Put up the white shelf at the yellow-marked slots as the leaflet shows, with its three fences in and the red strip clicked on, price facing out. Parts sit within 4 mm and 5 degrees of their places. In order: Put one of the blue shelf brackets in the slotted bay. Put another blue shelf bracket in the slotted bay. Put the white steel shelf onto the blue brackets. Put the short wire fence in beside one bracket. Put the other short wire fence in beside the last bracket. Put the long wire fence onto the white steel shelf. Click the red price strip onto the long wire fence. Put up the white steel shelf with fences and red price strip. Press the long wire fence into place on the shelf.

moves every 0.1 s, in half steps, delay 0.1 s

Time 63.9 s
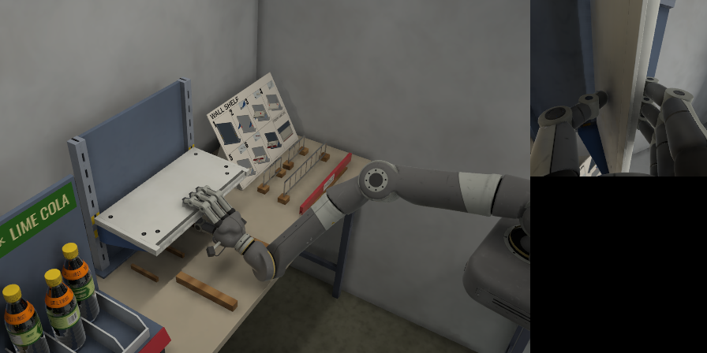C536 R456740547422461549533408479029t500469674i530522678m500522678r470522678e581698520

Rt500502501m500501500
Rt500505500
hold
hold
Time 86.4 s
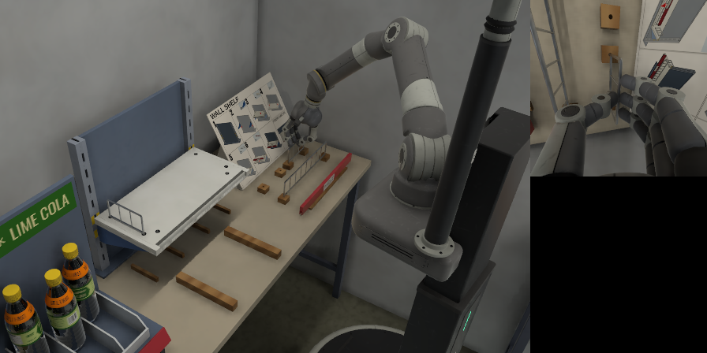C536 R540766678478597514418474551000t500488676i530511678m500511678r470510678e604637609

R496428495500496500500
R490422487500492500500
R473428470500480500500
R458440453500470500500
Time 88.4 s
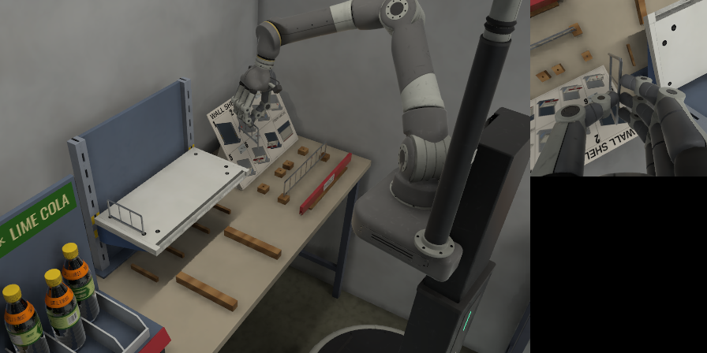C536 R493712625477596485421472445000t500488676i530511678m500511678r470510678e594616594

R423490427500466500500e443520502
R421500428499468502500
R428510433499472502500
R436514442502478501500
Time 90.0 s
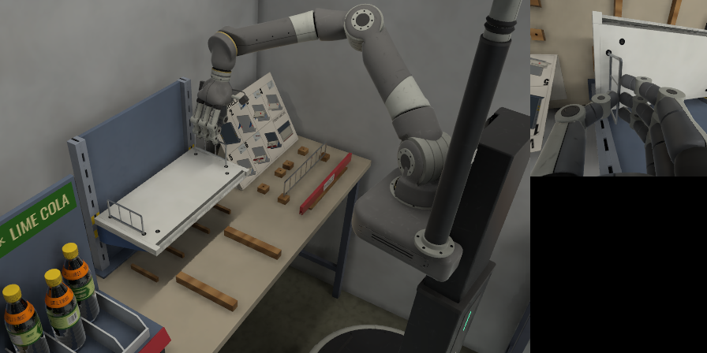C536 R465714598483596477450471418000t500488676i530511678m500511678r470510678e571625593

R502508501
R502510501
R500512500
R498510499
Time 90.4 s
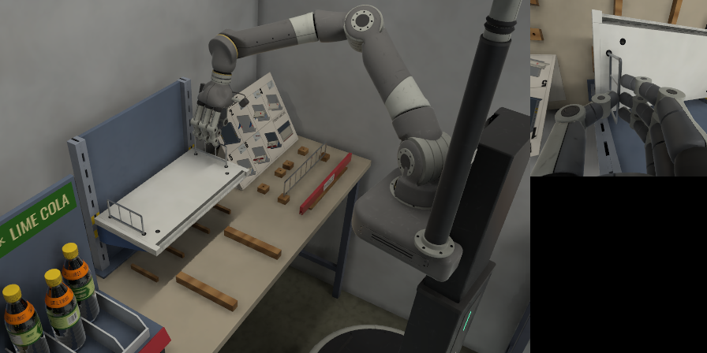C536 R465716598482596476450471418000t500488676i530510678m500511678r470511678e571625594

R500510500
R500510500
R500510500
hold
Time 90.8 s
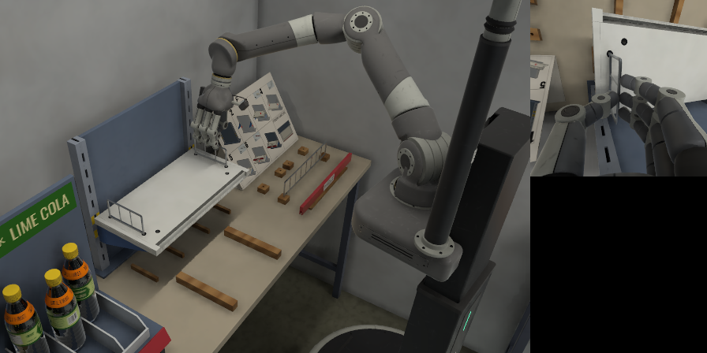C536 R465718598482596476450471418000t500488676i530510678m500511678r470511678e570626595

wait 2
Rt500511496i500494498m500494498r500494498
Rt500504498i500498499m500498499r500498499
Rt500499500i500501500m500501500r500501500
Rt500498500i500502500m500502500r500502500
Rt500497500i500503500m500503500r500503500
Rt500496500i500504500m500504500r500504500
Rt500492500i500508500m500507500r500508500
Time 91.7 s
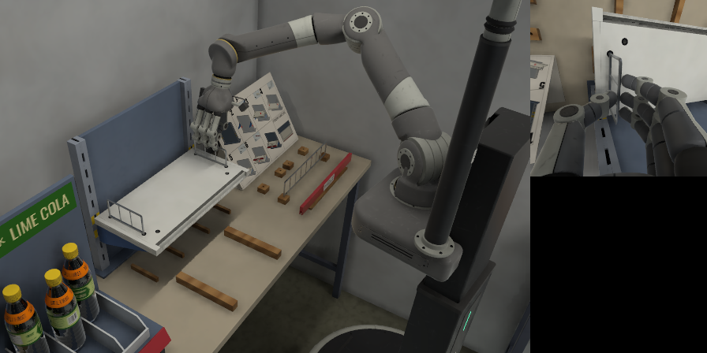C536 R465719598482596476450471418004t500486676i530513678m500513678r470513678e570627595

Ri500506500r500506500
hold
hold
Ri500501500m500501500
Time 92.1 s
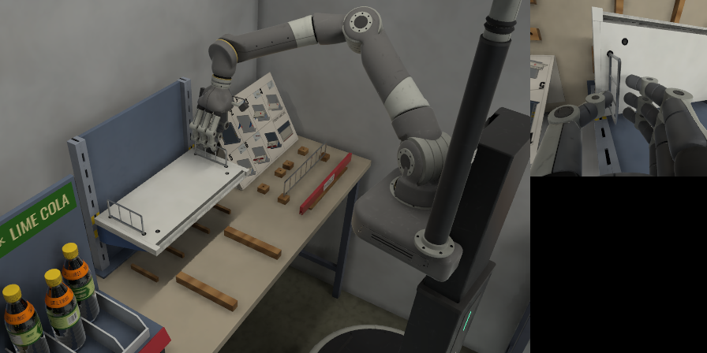C536 R465719598482596476450471418017t500479676i530519678m500519678r470519678e570627595

hold
hold
R500480500t500498500i500502500m500502500r500502500
R505460504500502500500
R524462515501512498500e528476496
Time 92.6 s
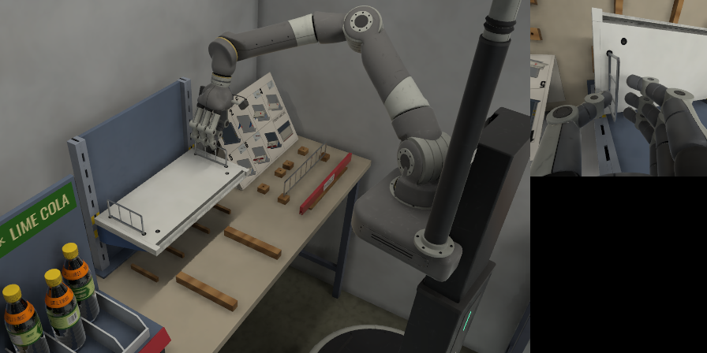C536 R465716598482596477450471418020t500477676i530521678m500521678r470520678e571626594

R544476528501524498500
R560490540498530499500
R566498542498534499500
R567502541498536499500
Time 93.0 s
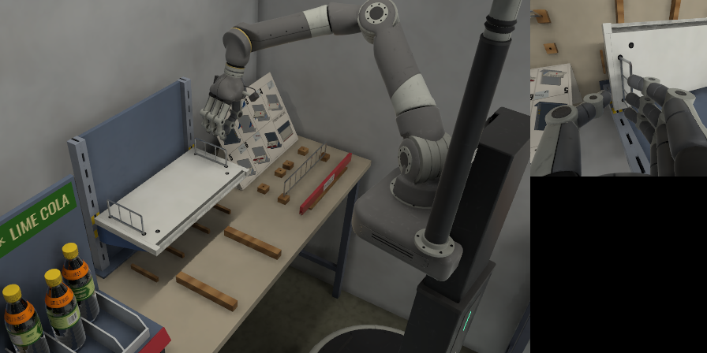C536 R475712605479596480436471429022t500476676i530522678m500522678r470522679e580620593

R567506541498534499500
R566512542500534500500
R564518541500536500500
R565524537500536497500e544486491
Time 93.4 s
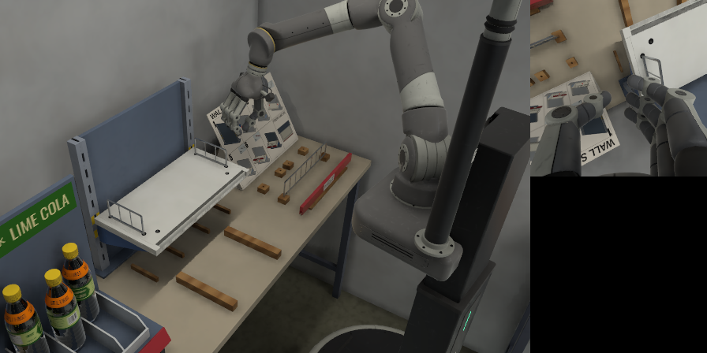C536 R489714614474596486419471449022t500476676i530522678m500522678r470522679e592613591

R565530534500536497500e539490492
R562538534498534499500e533488490
R563540533498534499500e527488490
R563542533500536497500e524490491
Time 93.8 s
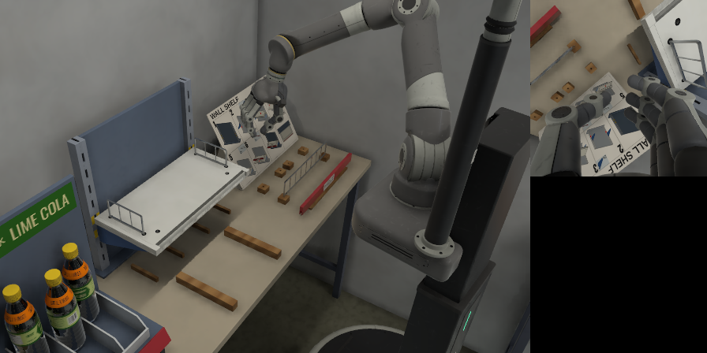C536 R503721622473596493408472473022t500476676i530522678m500522678r470522679e601610589

R563544533501536498500
R563544533500534500500
R562542531498534499500
R563542533500536497500
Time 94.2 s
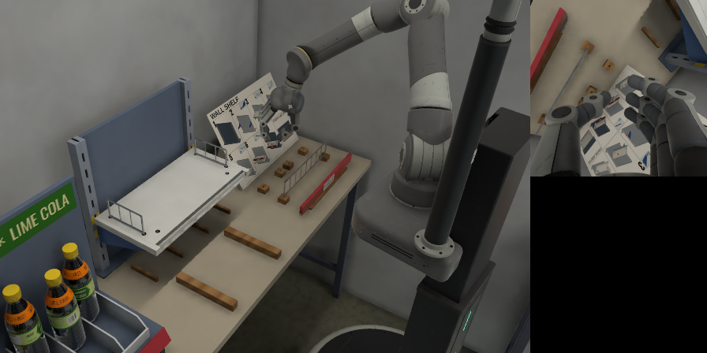C536 R517731630472596500404472499022t500476676i530522678m500522678r470522679e606609588

R562544531501536498500
R562542531501536498500
R563542533501536498500
R563548533500534497500
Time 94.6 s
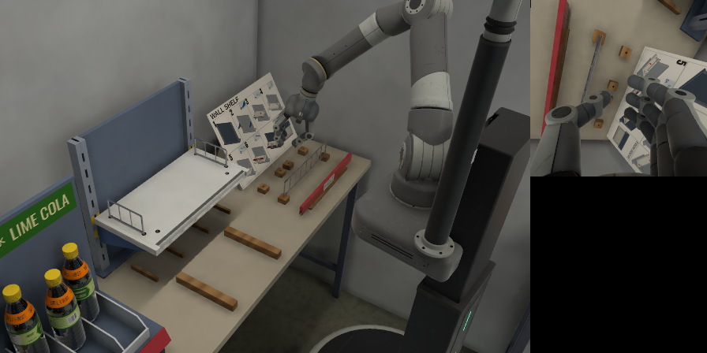C536 R531740637474596507407473526022t500476676i530522678m500522678r470522679e608608587

R562552531498532499500
R553554530500528500500
R544554528501522498500
R530544520501514498500
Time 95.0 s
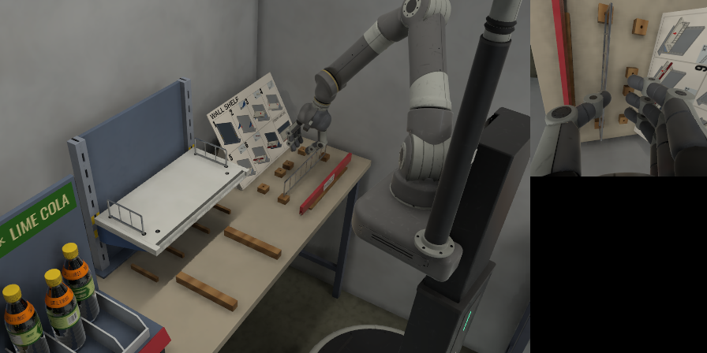C536 R543752644477597512416474547022t500476676i530522678m500522678r470522679e608611590

R518532513501508498500
R511516506
hold
hold
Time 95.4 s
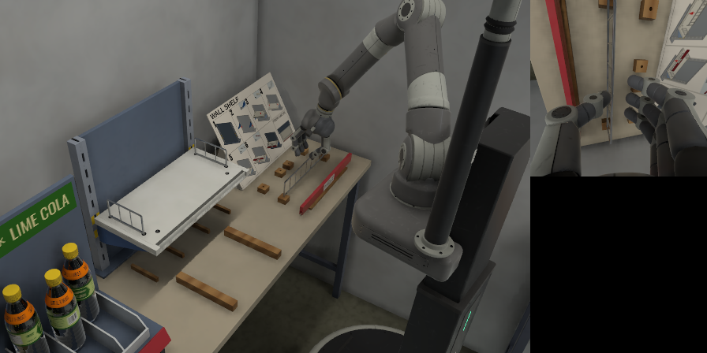C536 R547758647478597513418475551022t500476676i530522678m500522678r470522679e606614593

hold
R502512504t500504500i500496500m500496500r500496500
R504524508502502501500t500504499i500498500m500498499r500497499
R504528505t500504500i500497500m500496500r500497500
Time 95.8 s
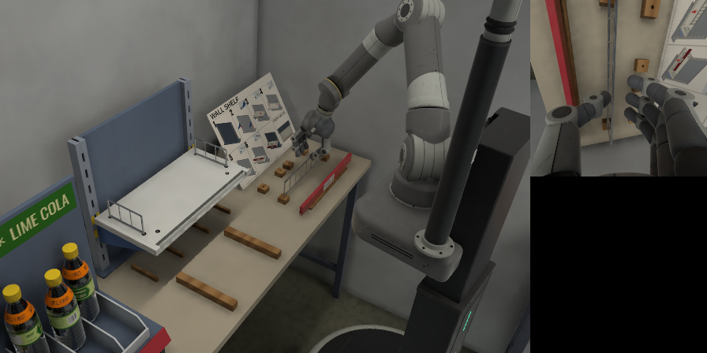C536 R548760647478597514418474551020t500477676i530520678m500520678r470520679e606615594

R503526502t500505498i500498499m500497499r500497499
R502524501t500509497i500495499m500495499r500495499
R500520500t500500501i500499500m500499500r500499500
R500512500t500498501
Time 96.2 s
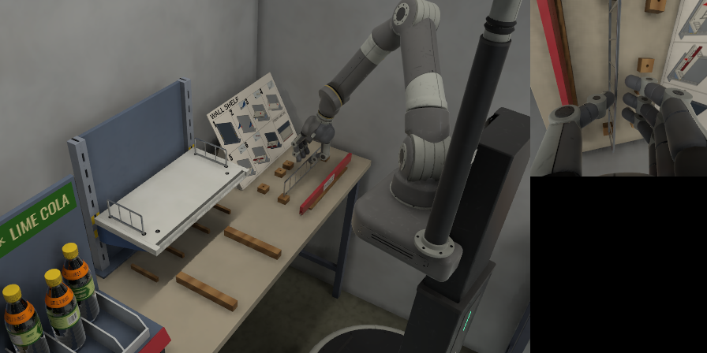C536 R548765648478597514418474552009t500484674i530517677m500516677r470516678e605618597

Rm500502501
hold
Rt500504500i500497500m500496500r500496500
Ri500496500m500495500r500495500
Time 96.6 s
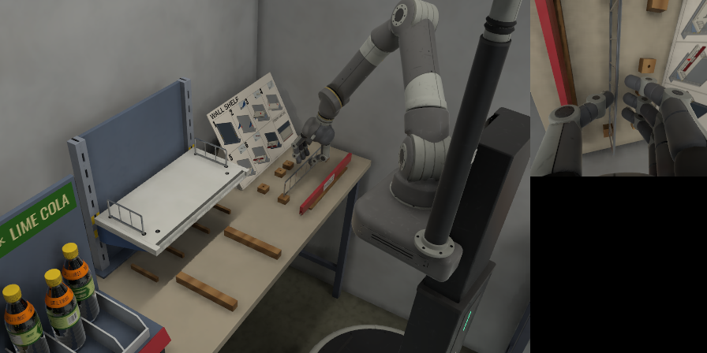C536 R548766648478597514418474552013t500481676i530518678m500517678r470517678e604619597

Ri500496500m500495500
Rt500504500i500496500m500495500r500495500
Rt500504500i500496500m500495500r500495500
Rt500504500i500496500m500495500r500495500
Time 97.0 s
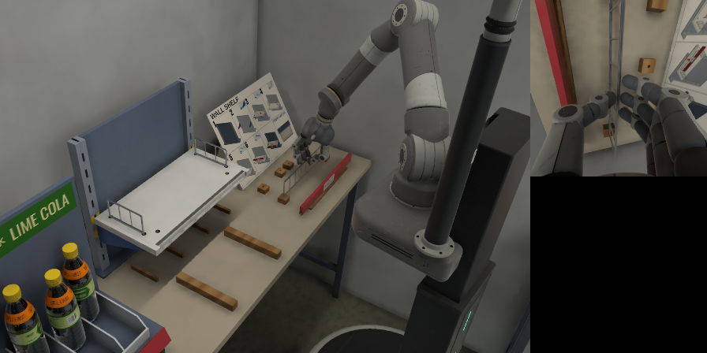C536 R548766648478596514418474552003t500485676i530513678m500512678r470512678e604619597

Rt500499500i500495500m500499500r500500499
Ri500495500m500500499r500501499
Rt500506497i500498499m500496498r500496498
Rt500513495i500497498m500493497r500492498
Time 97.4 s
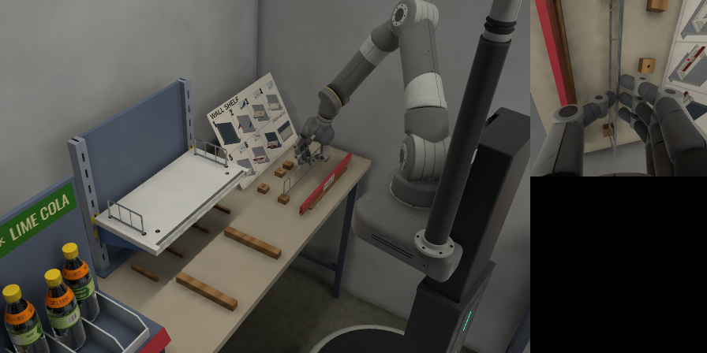C536 R548766648478596514418474552003t500484676i530509679m500510678r470511678e604619597

Rt500518493i500495497m500491497r500490497
Rt500516493i500494497
hold
Rm500491496
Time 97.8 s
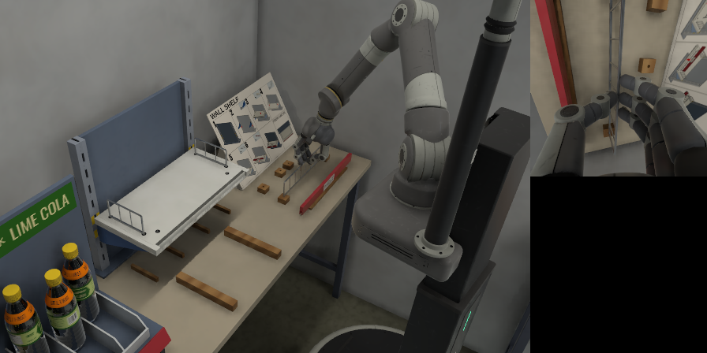C536 R548766648478596514418474551000t500487675i530510678m500510678r470510678e604619597

hold
R500496500
R500478500
R500456497
R497434490
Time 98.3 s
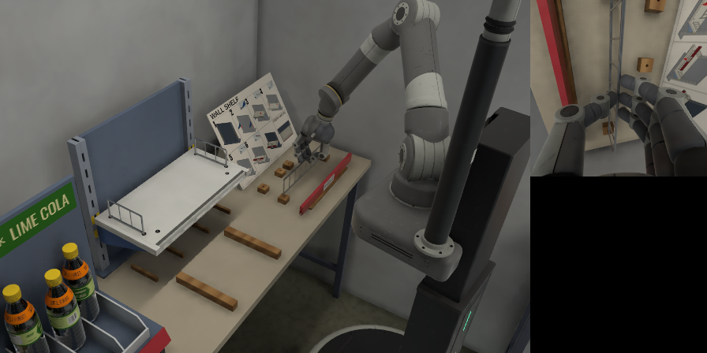C536 R548763648478596514418474552000t500487675i530510678m500510678r470509678e604618596

R489420482
R476424459e505450451
R463436437e493450447
R455446423
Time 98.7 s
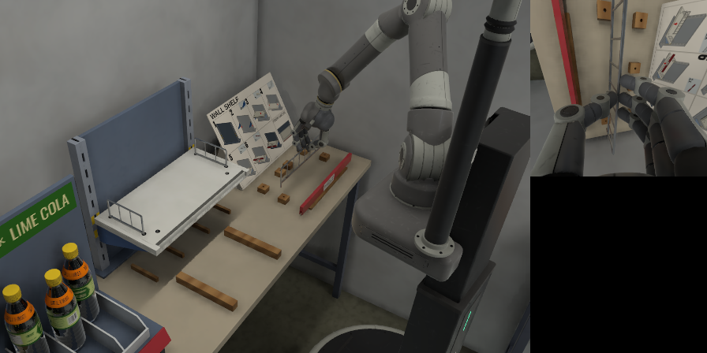C536 R544747641478596515419474552000t500487675i530510678m500510678r470509678e607608587

R450450417
R451454415
R451454415499498502500
R451454415
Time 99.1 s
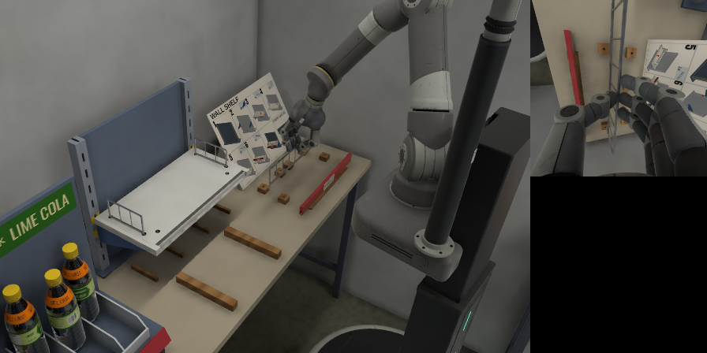C536 R534736623478596515418473551000t500487675i530510678m500510678r470509678e601597573

R450454417
R448456416499500502500
R447458417
R444460418
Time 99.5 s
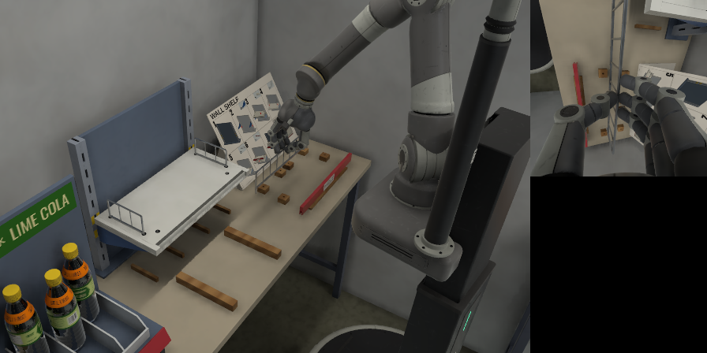C536 R523727605477596515419472551000t500487675i530510678m500510678r470509678e597590558

R439462419500500500500
R436466422
R433470422
R429474424499498502500
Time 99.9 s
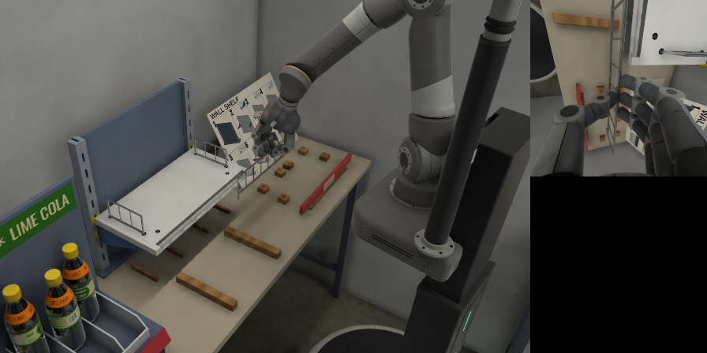C536 R509718587477596516419472551000t500487675i530510678m500510678r470509678e593586546

R427478425
R425480426499500502500t500514494i500493497r500491496e472506504
R423482427
R421482428
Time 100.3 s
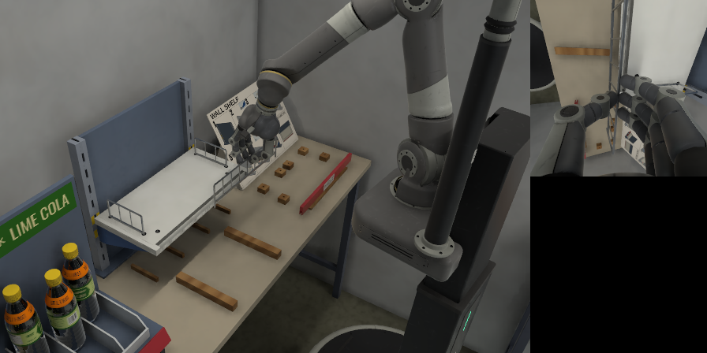C536 R493714570476596515419472551000t500487675i530510678m500510678r470509678e587587544

R421484428500498503500
R419486431
R417492437
R414504448
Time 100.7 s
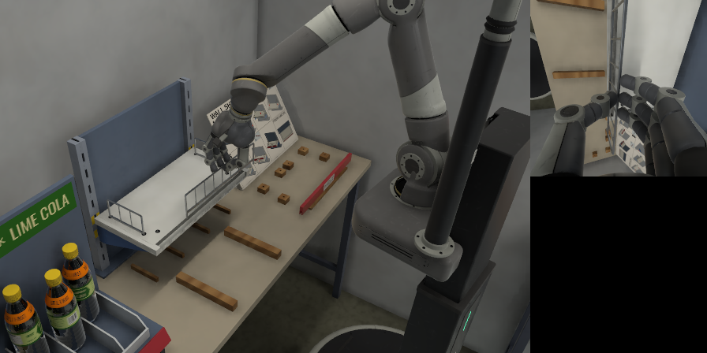C536 R476711554475596516419471551000t500487676i530510678m500509678r470509678e577590545

R417512460
R434512475e444532515
R457510487e463524512
R481504496
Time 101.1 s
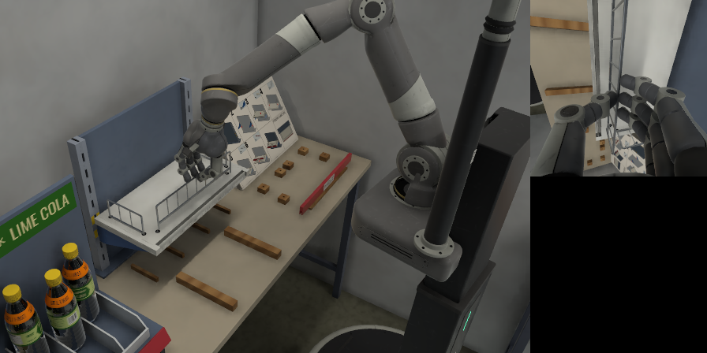C536 R459713546476596515419471551000t500487676i530510678m500509678r470509678e562597548

R496500499500500503500
hold
hold
hold
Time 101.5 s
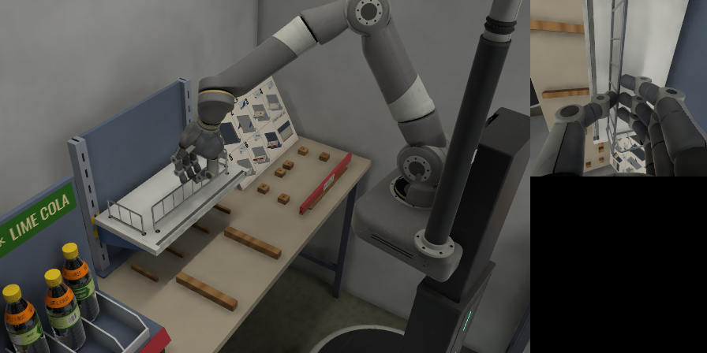C536 R458714546475595516419470551000t500487676i530510678m500509678r470509678e560598548

hold
R504498505501498498500
R504498511503496500500
R503500510503496500500
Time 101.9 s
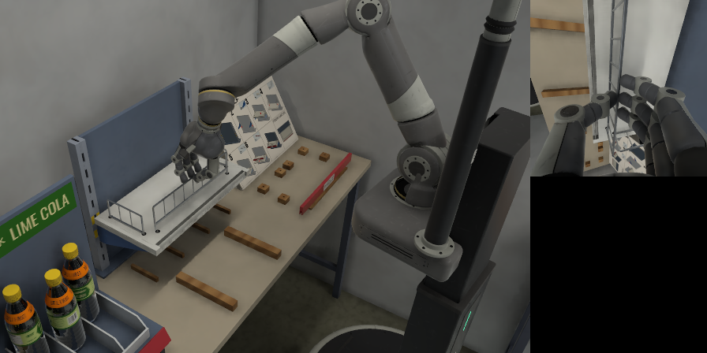C536 R458714547475596516418470550000t500487676i530510678m500509678r470509678e560598548

hold
hold
R501498498
hold
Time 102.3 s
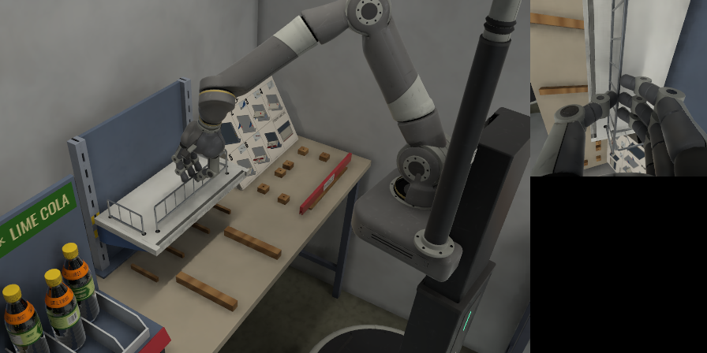C536 R458714548475595517418470548000t500487676i530510678m500509678r470509678e560598549

hold
R502500501
R502504501497500500500
R502508501
R502510501
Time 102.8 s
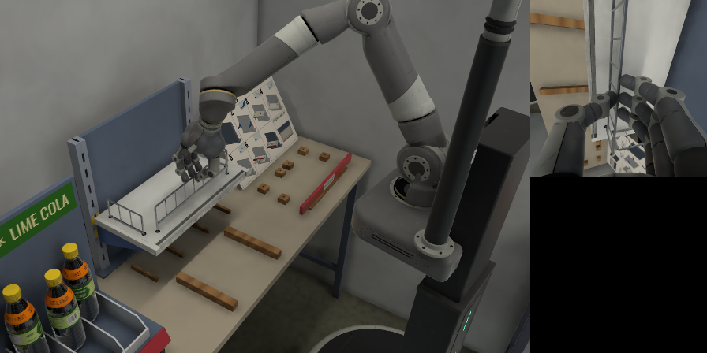C536 R459714548475595516418470548000t500487676i530510678m500509678r470509678e561598549

R500510500
R501508498
R500508500
R500510500
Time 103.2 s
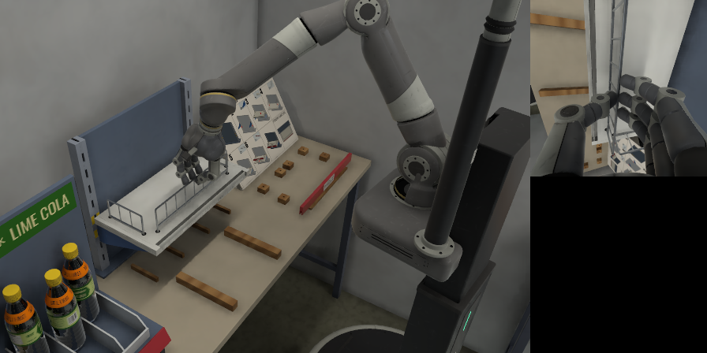C536 R459716548475596515418470549000t500487676i530510678m500509678r470509678e560599549

R500510500
R500510500
R502506501
R502502501
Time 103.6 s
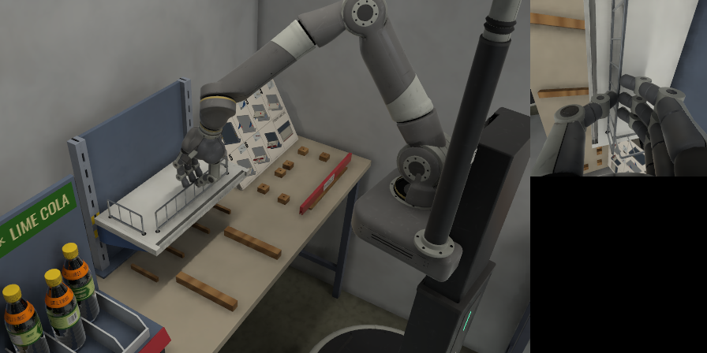C536 R459719548475596515418471549000t500487676i530510678m500509678r470509678e558600550

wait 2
R500500500t500507497i500496498m500495498r500495498
Rt500501500i500499500m500499500r500499500
Rt500498500i500502500m500502500r500502500
Rt500498500i500503500m500503500r500503500
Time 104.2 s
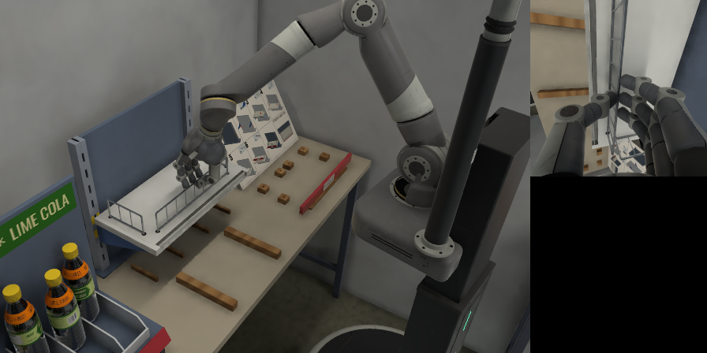C536 R459719548475596515418470549001t500486676i530511678m500510678r470509678e558600550

Rt500497500i500504500m500504500r500504500
Rt500492500i500508500m500509500r500509500
Rt500493500
Rt500495500r500507500
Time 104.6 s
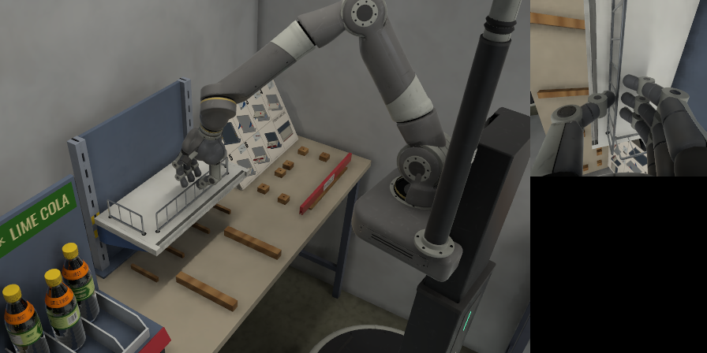C536 R459719548475596515418470549012t500481676i530516678m500516678r470515678e558600550

hold
hold
hold
hold
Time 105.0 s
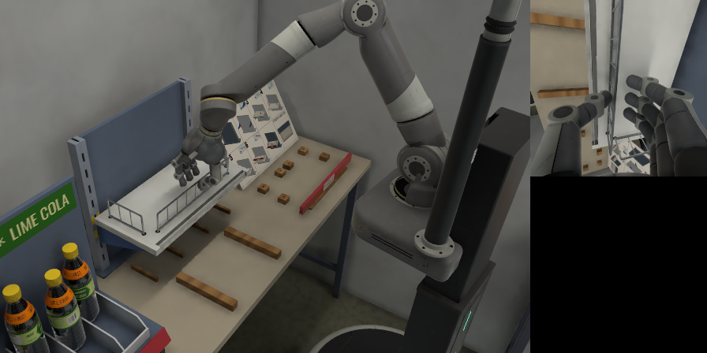C536 R459719548475596515418470549019t500478676i530520678m500520678r470520678e558600550

R502478501t500498500i500502500m500502500r500502500
R509458502500500497500t500497500i500503500m500503500r500503500
R541462509496500495500i500503500
R574476515493500492500
